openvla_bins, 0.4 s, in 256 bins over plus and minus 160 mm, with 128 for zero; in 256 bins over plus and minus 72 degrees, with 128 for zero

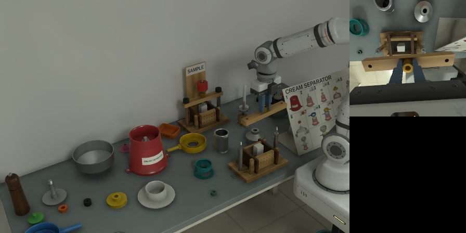R 342 -34 1561, 7 85 52, 83 -34 44, 21. Base. Camera 1065, -6 -85 -52

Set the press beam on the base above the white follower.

123 170 139 128 132 131 0 128 128 128
